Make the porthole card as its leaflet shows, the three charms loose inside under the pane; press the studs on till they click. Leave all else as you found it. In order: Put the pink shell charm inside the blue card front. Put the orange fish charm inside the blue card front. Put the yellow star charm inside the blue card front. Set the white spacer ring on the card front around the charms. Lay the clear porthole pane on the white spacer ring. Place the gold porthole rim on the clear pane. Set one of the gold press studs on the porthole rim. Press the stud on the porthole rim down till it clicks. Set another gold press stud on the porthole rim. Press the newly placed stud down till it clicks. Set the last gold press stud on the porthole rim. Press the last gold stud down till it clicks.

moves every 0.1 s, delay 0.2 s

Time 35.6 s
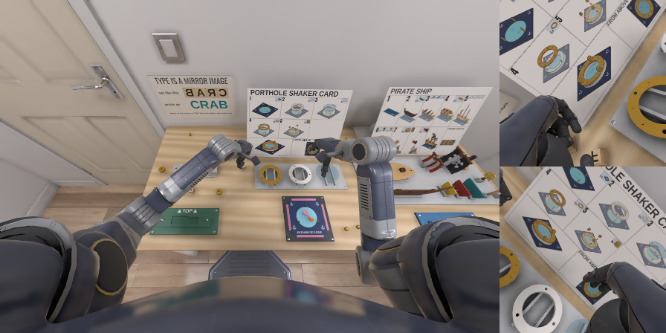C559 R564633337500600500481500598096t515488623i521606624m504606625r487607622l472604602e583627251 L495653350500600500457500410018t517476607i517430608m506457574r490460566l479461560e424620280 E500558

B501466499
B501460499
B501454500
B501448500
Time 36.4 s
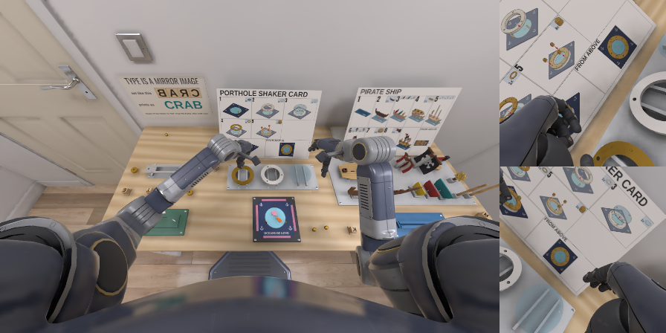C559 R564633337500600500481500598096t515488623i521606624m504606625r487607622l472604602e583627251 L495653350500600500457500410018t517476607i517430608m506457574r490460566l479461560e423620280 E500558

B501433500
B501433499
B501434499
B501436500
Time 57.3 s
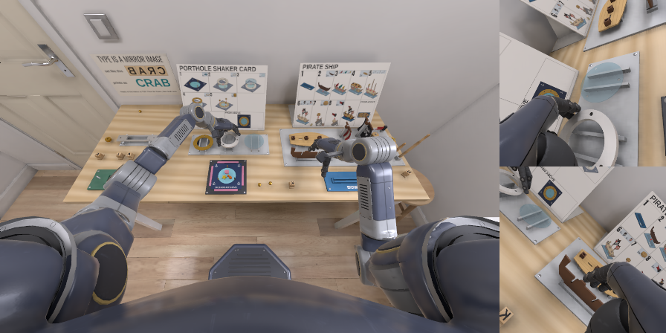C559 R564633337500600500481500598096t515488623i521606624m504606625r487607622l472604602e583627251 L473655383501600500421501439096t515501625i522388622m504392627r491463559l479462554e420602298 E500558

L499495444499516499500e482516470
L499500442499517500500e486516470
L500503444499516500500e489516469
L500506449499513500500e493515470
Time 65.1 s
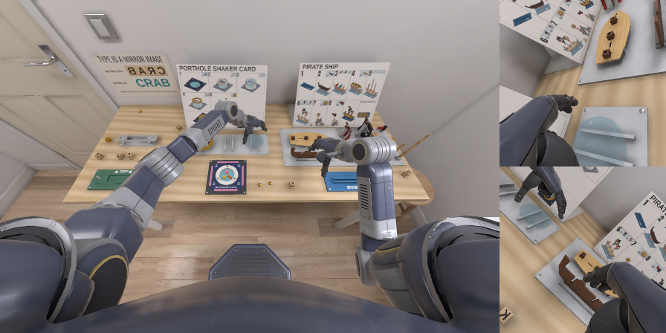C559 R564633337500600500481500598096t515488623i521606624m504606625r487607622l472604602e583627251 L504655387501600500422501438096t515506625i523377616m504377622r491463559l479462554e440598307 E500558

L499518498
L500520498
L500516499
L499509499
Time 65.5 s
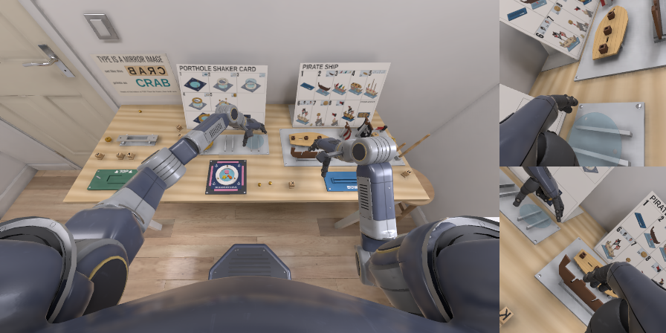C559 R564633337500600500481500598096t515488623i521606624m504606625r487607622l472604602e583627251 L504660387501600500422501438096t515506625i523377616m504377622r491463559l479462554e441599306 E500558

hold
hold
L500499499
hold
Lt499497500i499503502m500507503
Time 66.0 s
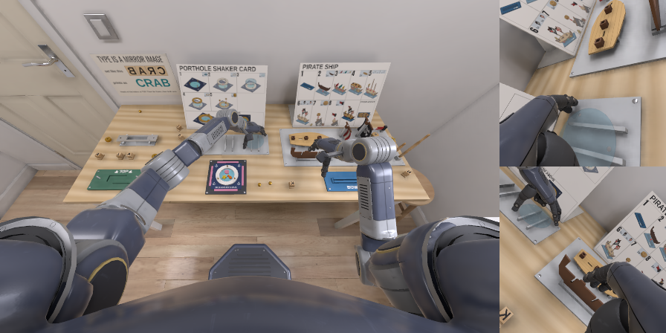C559 R564633337500600500481500598096t515488623i521606624m504606625r487607622l472604602e583627251 L504664387501600500422501438096t515506625i523377616m504377622r491463559l479462554e443600306 E500558

Li499506504m499507503
Lt499496500i499507504m499507503
Lt500496500i499507503m500507502
Li499507503m500507502
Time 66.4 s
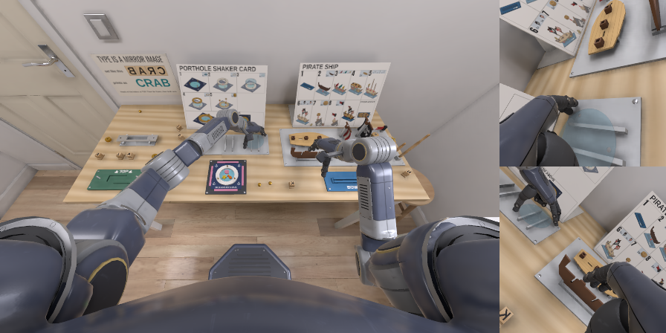C559 R564633337500600500481500598096t515488623i521606624m504606625r487607622l472604602e583627251 L504664387501600500422501438096t515504625i523379617m504382624r491463559l479462554e443600306 E500558

Lm500507502
Lt500499500m500507502
Lt500499500i500499499m500507501
Lm500506501
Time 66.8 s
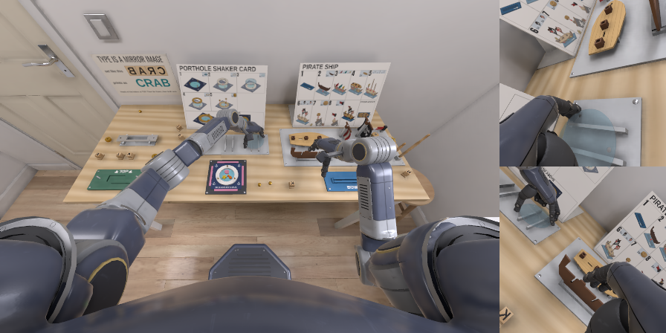C559 R564633337500600500481500598096t515488623i521606624m504606625r487607622l472604602e583627251 L504664387501600501422501438096t515502624i521390622m504390626r491463559l479462554e443600306 E500558

Lt499496501m500508501
Lt499494501
Li500499499
hold
hold
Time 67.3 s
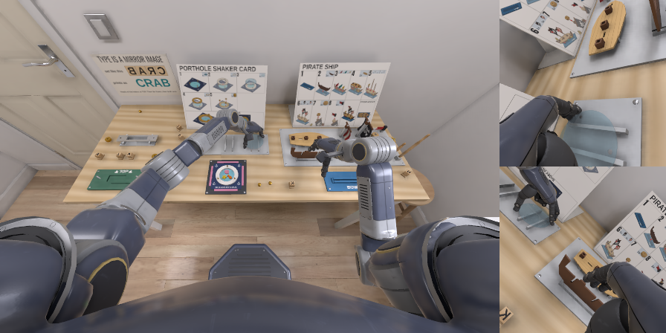C559 R564633337500600500481500598096t515488623i521606624m504606625r487607622l472604602e583627251 L504664387501600501422501438096t514504624i521391623m503395627r491463559l479462554e443600306 E500558

L499497498
L499493498
L499483499500498500500e493494504
L498475497500495500500
L491476486500489500500
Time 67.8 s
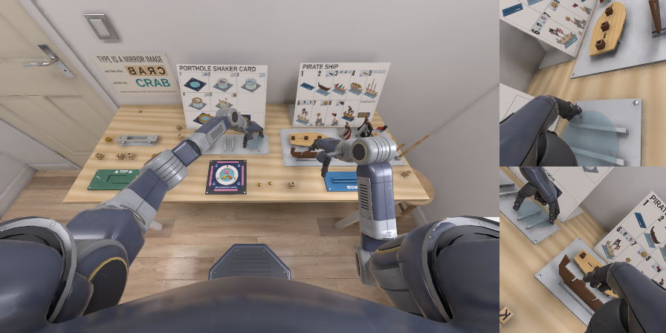C559 R564633337500600500481500598096t515488623i521606624m504606625r487607622l472604602e583627251 L504662386501600500422501437095t514504624i521392623m503395627r491463559l479462554e442600306 E500558

L485481474500484500500
L480486466500479500500
L476490459499474500500
L475494456499470500500
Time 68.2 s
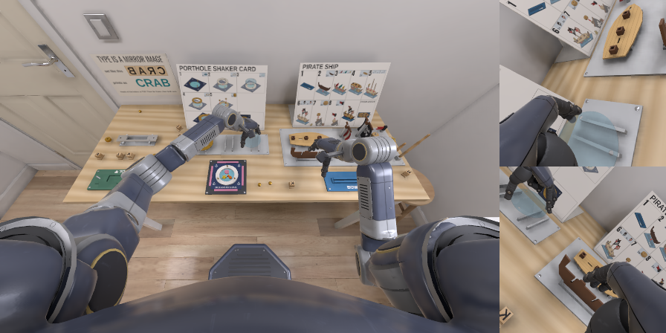C559 R564633337500600500481500598096t515488623i521606624m504606625r487607622l472604602e583627251 L499652379501600501436501424095t514504624i521392623m503396627r491463559l479462554e431601303 E500558

L474497456500468500500
L474500455500468500500e494527463
L473503453499468500500e499526461
L472506454499470500500e505526458
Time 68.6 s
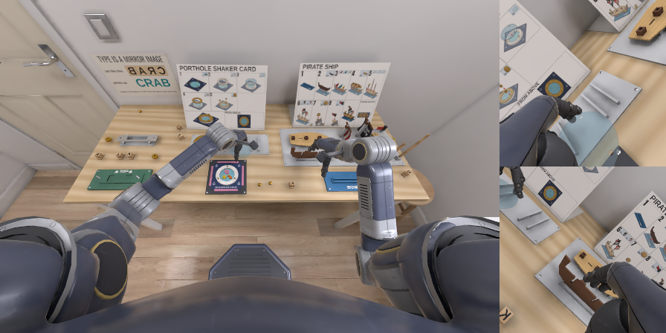C559 R564633337500600500481500598096t515488623i521606624m504606625r487607622l472604602e583627251 L488650360501600502476502403095t514504624i521392623m503396627r491463559l479462554e421614287 E500558

L474509457499475501500e507523457
L480512465499482501500e508518462
L489515480499490501500
L496514492
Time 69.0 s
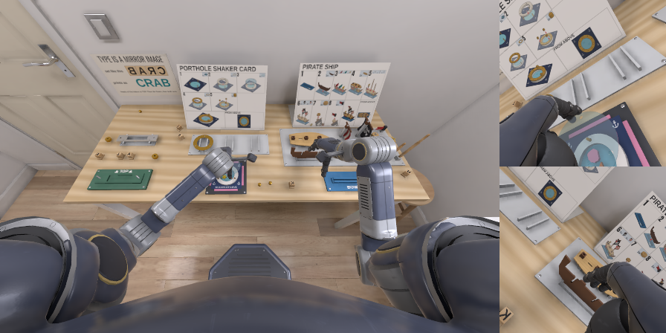C559 R564633337500600500481500598096t515488623i521606624m504606625r487607622l472604602e583627251 L477653342502600502518502402095t514504624i521392623m503396627r491463559l479462554e422625268 E500558

L498509498
L499503499
hold
hold
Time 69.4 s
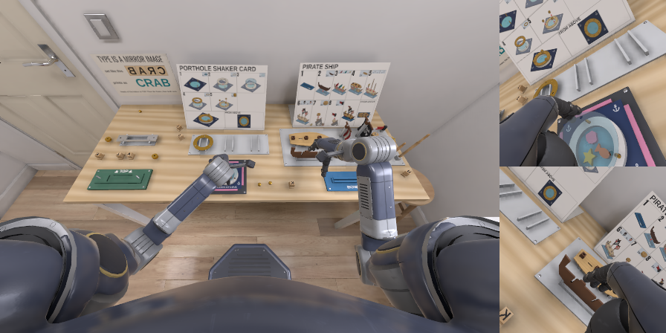C559 R564633337500600500481500598096t515488623i521606624m504606625r487607622l472604602e583627251 L475657338501600502523501403095t514504624i521392623m503396627r491463559l479462554e424628260 E500558

L499502498501500497500
L498505499503500494500
L498505499504500493500
L498504499503500493500
L499504499502500495500
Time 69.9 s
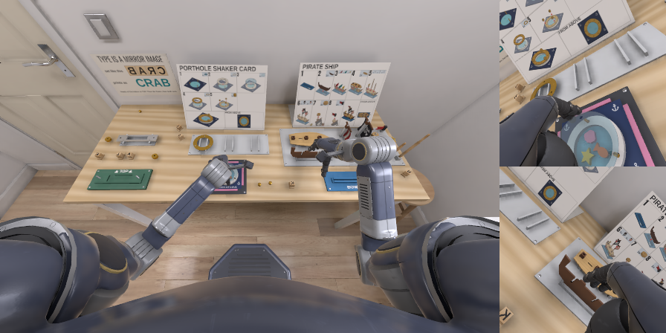C559 R564633337500600500481500598096t515488623i521606624m504606625r487607622l472604602e583627251 L475658338505600503523502403095t514504624i521392623m503396627r491463559l479462554e425629256 E500558

L500504499
L500503499
L499503499
L499503499
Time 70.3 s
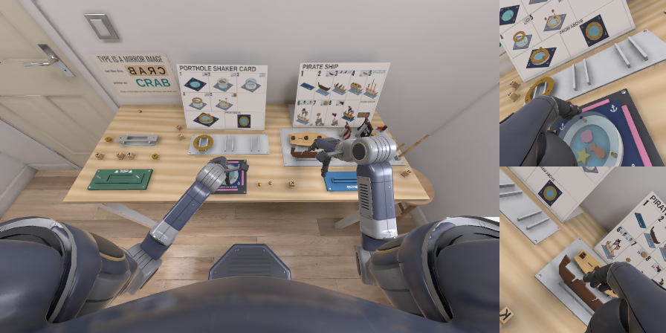C559 R564633337500600500481500598096t515488623i521606624m504606625r487607622l472604602e583627251 L475660339512599507523504403095t514504624i521392623m503396627r491463559l479462554e426630250 E500558

L500503499
L500503499
L500503499
hold
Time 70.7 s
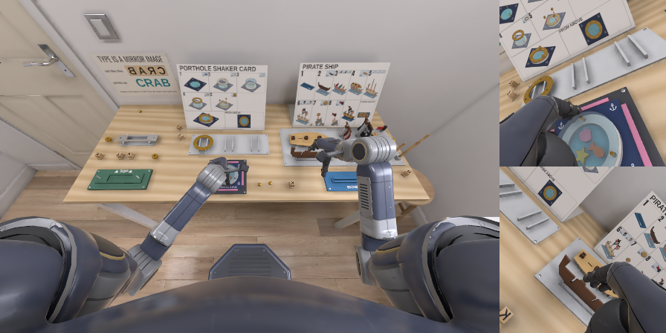C559 R564633337500600500481500598096t515488623i521606624m504606625r487607622l472604602e583627251 L475661339512599507523504403095t514504624i521392623m503395627r491463559l479462554e426630249 E500558

hold
hold
Lt499503500i501497499m500493498
Lt500499501
Li502497499m500493498
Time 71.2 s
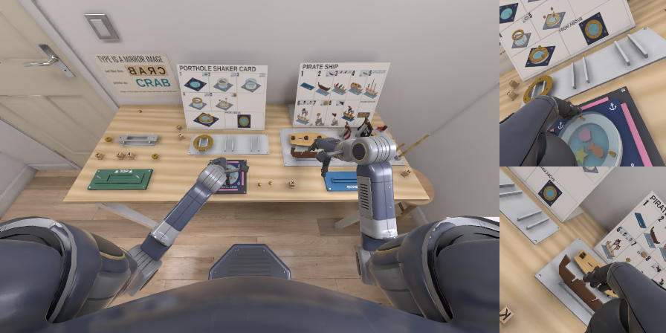C559 R564633337500600500481500598096t515488623i521606624m504606625r487607622l472604602e583627251 L475662339512599507523504403095t514504624i521392623m503395627r491463559l479462554e426630249 E500558

Lt500502500i501497499m500493498
Lt500506498i500496498m500494498
Lt499510497i500496498m500496499
Lt500506498m500497499
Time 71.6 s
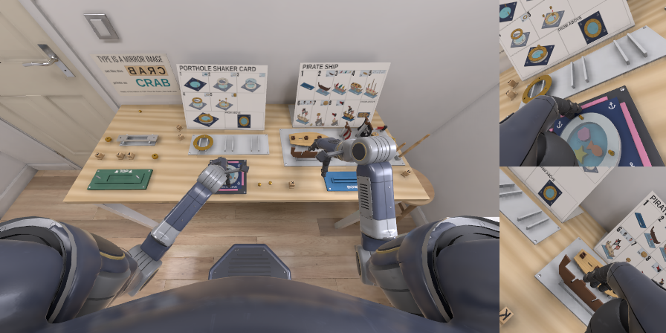C559 R564633337500600500481500598096t515488623i521606624m504606625r487607622l472604602e583627251 L475662339512599507523504403096t514505625i523389622m503387625r491463559l479462554e426630249 E500558

Lt501500500m501496499
Lt501495502m501495499
Lt501495502m501496499
Lt501496501m500497499
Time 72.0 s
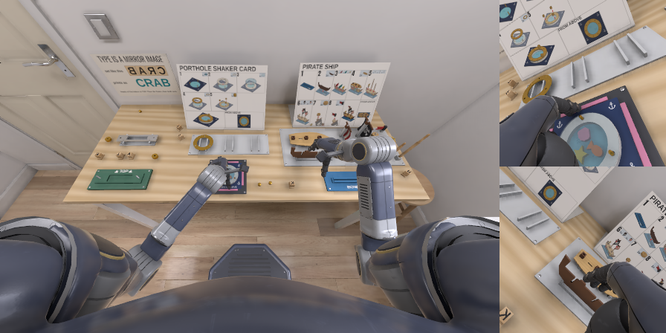C559 R564633337500600500481500598096t515488623i521606624m504606625r487607622l472604602e583627251 L475662339512599507523504403096t513512623i523388622m503382623r491463559l479462554e426630249 E500558

Li500497499m500498499
Li500495497
L500497498
L500494497i500492496
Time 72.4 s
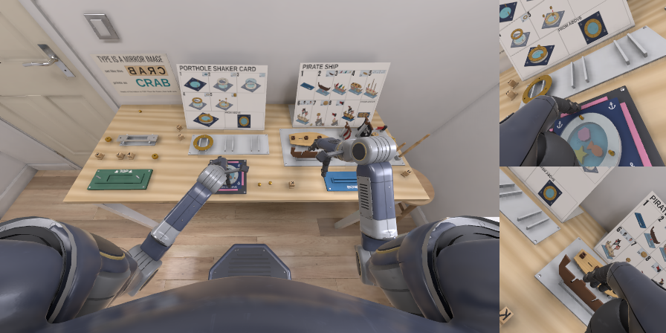C559 R564633337500600500481500598096t515488623i521606624m504606625r487607622l472604602e583627251 L475662339512599507523504403096t515506624i523387621m504377622r491463559l479462554e426630249 E500558

L500486498
L497478501500502501500
L488478514500510502500
L478481528500519502500e464481531
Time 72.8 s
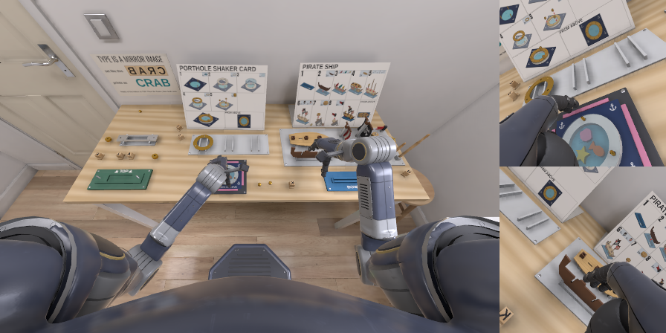C559 R564633337500600500481500598096t515488623i521606624m504606625r487607622l472604602e583627251 L475659338512599507523504403096t515506624i523379617m504377622r491463559l479462554e426630250 E500558

L472486537500526503500e455472534
L469491539500530503500e456466532
L470495538501531503500e461463531
L471497537501531503500e469462531
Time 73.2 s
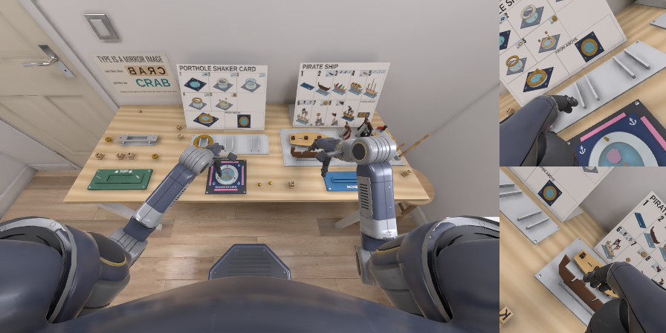C559 R564633337500600500481500598096t515488623i521606624m504606625r487607622l472604602e583627251 L467651349509599503497504400096t515506624i523378616m504377622r491463559l479462554e413623262 E500558

L470499538501530503500
L469501539501530503500
L470503539501527503500
L471505537501524502500
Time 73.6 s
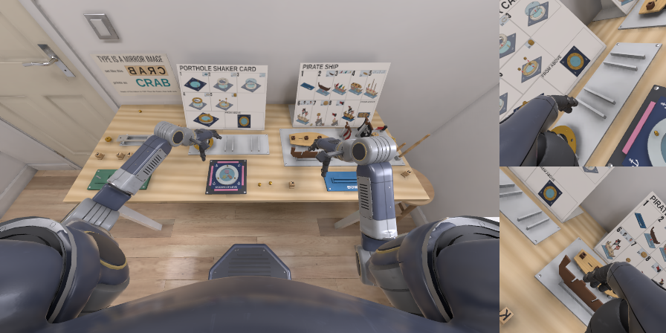C559 R564633337500600500481500598096t515488623i521606624m504606625r487607622l472604602e583627251 L454650366505600500452502412096t515506624i523378616m504377622r491463559l479462554e400607276 E500558

L478508528502517501500
L486509518502510501500
L493507508
hold
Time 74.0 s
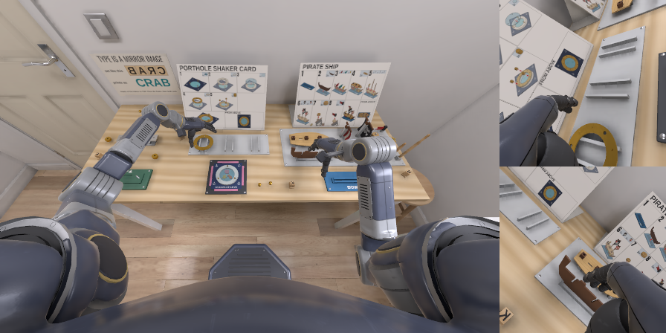C559 R564633337500600500481500598096t515488623i521606624m504606625r487607622l472604602e583627251 L442653381502600500424501435096t515506624i523378616m504377622r491463559l479462554e404597291 E500558

hold
hold
hold
hold
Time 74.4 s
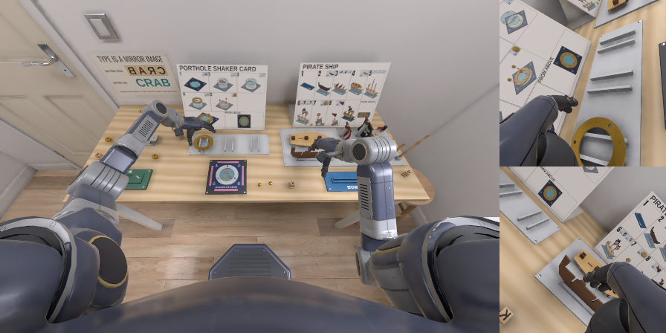C559 R564633337500600500481500598096t515488623i521606624m504606625r487607622l472604602e583627251 L441654384501600500422501438096t515506624i523378616m504377622r491463559l479462554e407596294 E500558

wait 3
L500509499
L500518499
L501520499
L500517499
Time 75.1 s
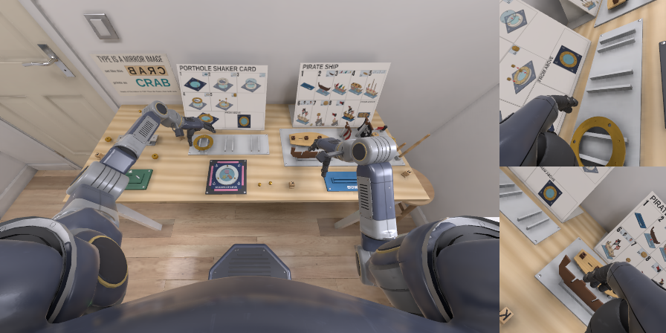C559 R564633337500600500481500598096t515488623i521606624m504606625r487607622l472604602e583627251 L440656384501600501422501437096t515506624i523378616m504377622r491463559l479462554e407597294 E500558

L500510499
hold
hold
hold
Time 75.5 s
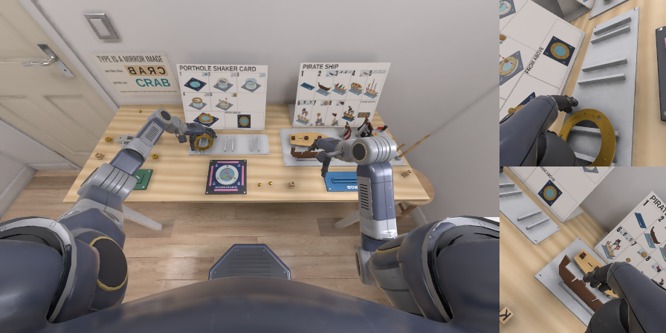C559 R564633337500600500481500598096t515488623i521606624m504606625r487607622l472604602e583627251 L441664384501600500422501437096t515506624i523378616m504377622r491463559l479462554e410599294 E500558

hold
Lt500494501i499503502m500507503
Li499507504
Lt500494500m500507502
Li500507503m500507502
Lt499498499i500507503m500507502
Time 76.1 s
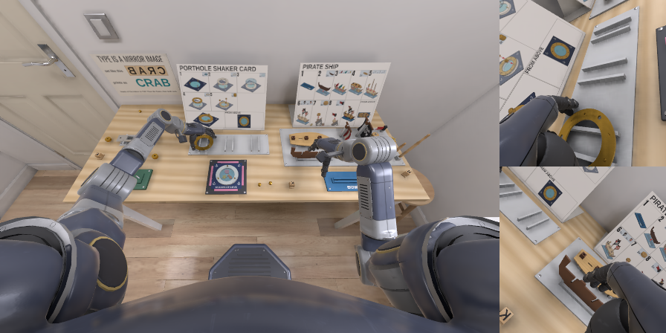C559 R564633337500600500481500598096t515488623i521606624m504606625r487607622l472604602e583627251 L440664384501600501422501437096t515502625i522382619m504383625r491463559l479462554e410599294 E500558

Lt500499500i500507503m500507502
Li500507503m500507502
Li499507503m500508502
Lt499497501m499508501
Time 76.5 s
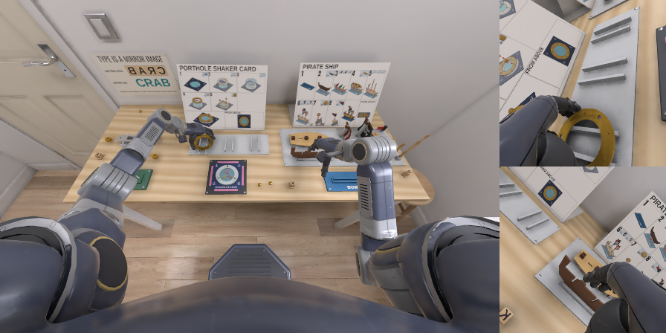C559 R564633337500600500481500598096t515488623i521606624m504606625r487607622l472604602e583627251 L441664384501600501422501437096t515501624i522389622m504390626r491463559l479462554e410599294 E500558

Lt499494501m499508501
Lm499508501
Lt499494501
hold
L500497499
L500493499
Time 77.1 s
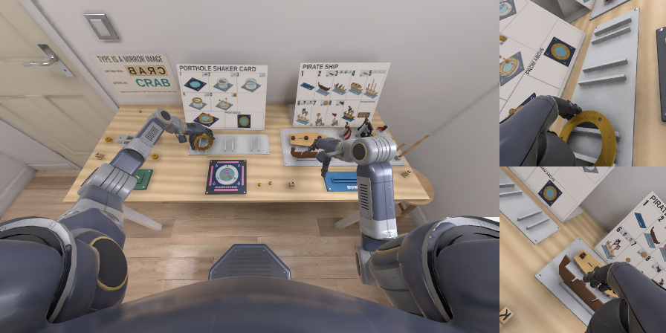C559 R564633337500600500481500598096t515488623i521606624m504606625r487607622l472604602e583627251 L441663384501600501422501437095t514503624i521392623m503395627r491463559l479462554e410599294 E500558

L500483499
L502476496t501496501e490491499
L512474483t501494501m500506501e483496489
L522477469t502492501e481505479
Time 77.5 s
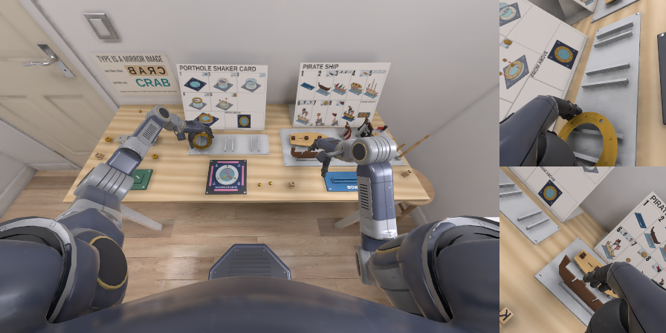C559 R564633337500600500481500598096t515488623i521606624m504606625r487607622l472604602e583627251 L441659383501600501422501437095t514504624i521393624m503396628r491463559l479462554e409598293 E500558

L529485460t501489501i500503501m500506501e483511474
L532491455t500488501e488513474
L533496454499500499500t500486501e492514474
L534499454e496514476
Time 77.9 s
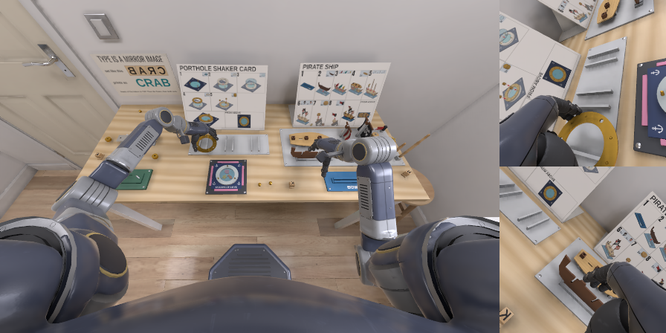C559 R564633337500600500481500598096t515488623i521606624m504606625r487607622l472604602e583627251 L451651370500600501422501437094t516504624i521393624m502396628r491463559l479462554e401600285 E500558

L534502453e499516477
L533504454e502516478
L529507459e505516480
L524510467e506514483
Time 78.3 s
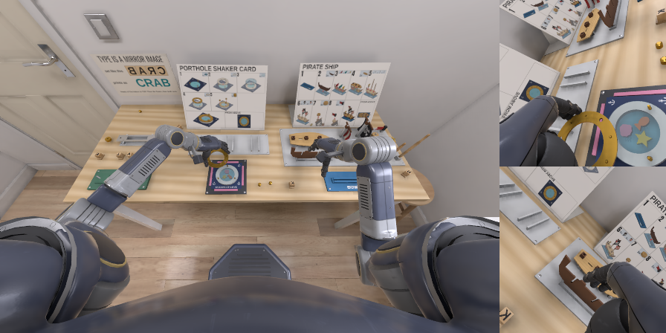C559 R564633337500600500481500598096t515488623i521606624m504606625r487607622l472604602e583627251 L466651349501600501422501437093t516502624i521392623m502395628r491463559l479462554e398607273 E500558

L514513480e506511488
L505514492e504506494
L501509498e501502498
hold
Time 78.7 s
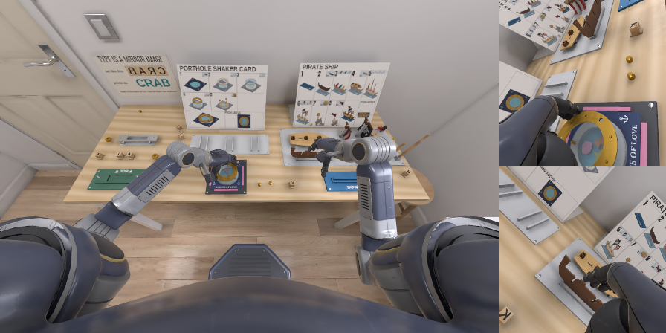C559 R564633337500600500481500598096t515488623i521606624m504606625r487607622l472604602e583627251 L474656338501600500422501437093t516502624i521392623m502395628r491463559l479462554e401613266 E500558

L500500499500499500500
L500499499
hold
hold
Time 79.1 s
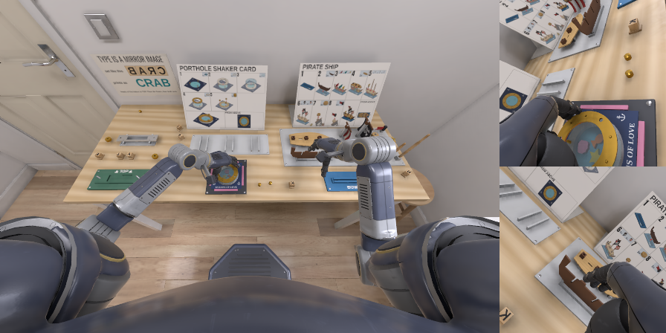C559 R564633337500600500481500598096t515488623i521606624m504606625r487607622l472604602e583627251 L474658338501600500423501436093t516502624i521392623m502395628r491463559l479462554e401614265 E500558

hold
L499501500498501497500
L498503501496501495500
L498503501495501495500
L499503500496501495500
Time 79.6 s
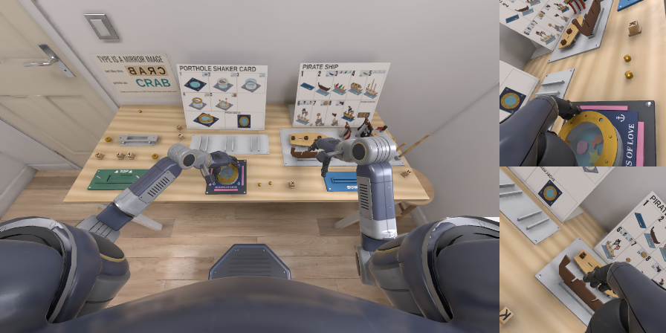C559 R564633337500600500481500598096t515488623i521606624m504606625r487607622l472604602e583627251 L474658338504600498422502437093t516502624i521392623m502395628r491463559l479462554e401614265 E500558

L499503500498501497500
L499503500
L500502499
L500503499
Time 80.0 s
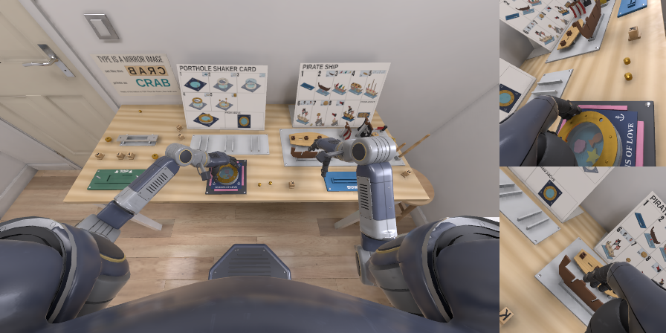C559 R564633337500600500481500598096t515488623i521606624m504606625r487607622l472604602e583627251 L474660338510599493421503438093t516502624i521392623m502395628r491463559l479462554e401614265 E500558

L500503499
L500503499
L500504499t497498501m500506501
L500505499t496495501
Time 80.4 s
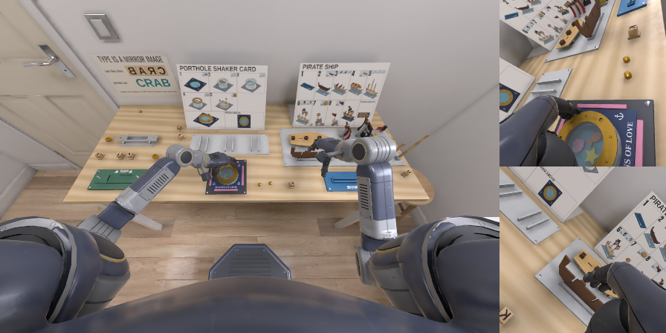C559 R564633337500600500481500598096t515488623i521606624m504606625r487607622l472604602e583627251 L474661338510599493422504438093t516502624i521392623m502395628r491463559l479462554e402614265 E500558

Lt496493501
L499503499499500500500t497493501i500503501
Lt499492501m500507501
L499501499t500491501
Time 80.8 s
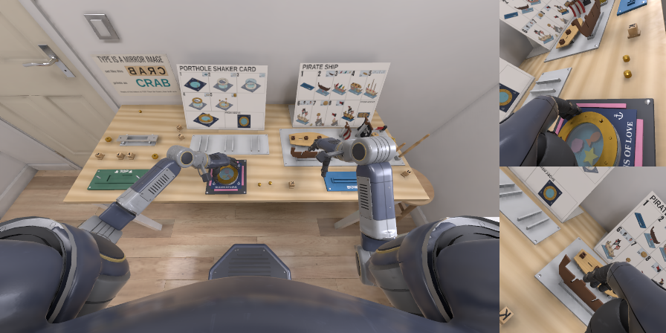C559 R564633337500600500481500598096t515488623i521606624m504606625r487607622l472604602e583627251 L474662338510599493422504438095t514504624i521393624m502395628r491463559l479462554e402615265 E500558

Lt499497501i501496498m500493498
Li501497499
Li502497499m500493498
L500500499t499498501i501497498m500493498
Lt499501500
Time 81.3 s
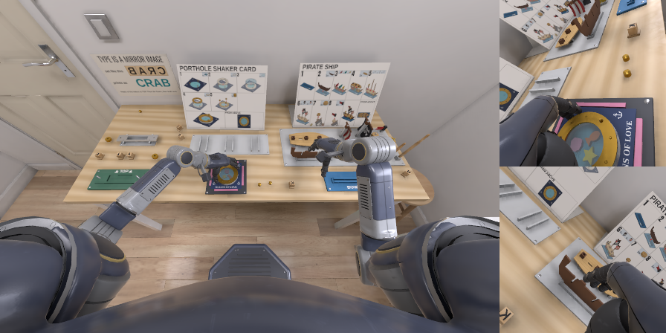C559 R564633337500600500481500598096t515488623i521606624m504606625r487607622l472604602e583627251 L474662338510599493422503438096t513503625i522391623m502390626r491463559l479462554e402615265 E500558

Lt499505499i500497498m500496499
Lt500509498i500497499m500498500
Lt500510497m500498500
Lt501504499m500497500
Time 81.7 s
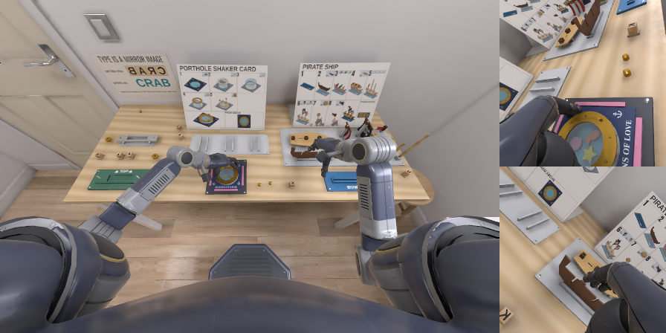C559 R564633337500600500481500598096t515488623i521606624m504606625r487607622l472604602e583627251 L474662338510599492422503438096t513504625i523391623m502383624r491463559l479462554e402615265 E500558

Lt501500500i500497498m501495498
Lt501498501
Lt501496501i500496498m502497498
Lt501496501i500493497
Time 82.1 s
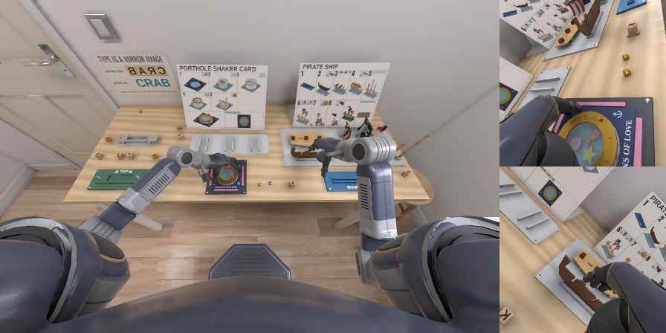C559 R564633337500600500481500598096t515488623i521606624m504606625r487607622l472604602e583627251 L474663338510599492422503438096t513512623i523388621m502380624r491463559l479462554e402615265 E500558

Lt501497501i500494497
Ri499500500m500493500r500499500 Lt500502499i500495497
Ri497500500m500467494r500480501l501492504 Lt500502500
Ri495500500m501444473r501448487l503463506 Lt500499500
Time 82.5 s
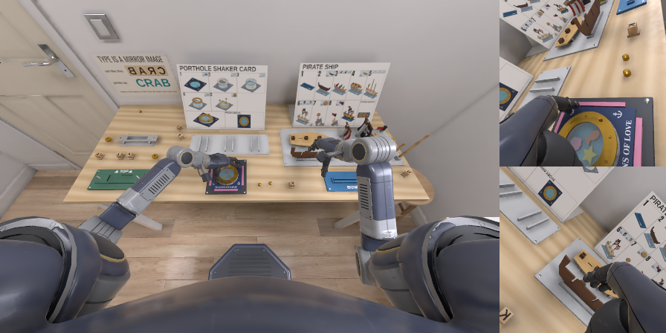C559 R564633337500600500481500598096t515488623i521606624m504606625r487607622l472604602e583627251 L474663338510599492422503438096t514508624i523381618m504377622r491463559l479462554e402615264 E500558

Ri495500500m502448456r502437457l507439486
Rm502470460r502456447l507444457
Rm501491477r502484459l505472452
Rm501497491r501498486l501496471
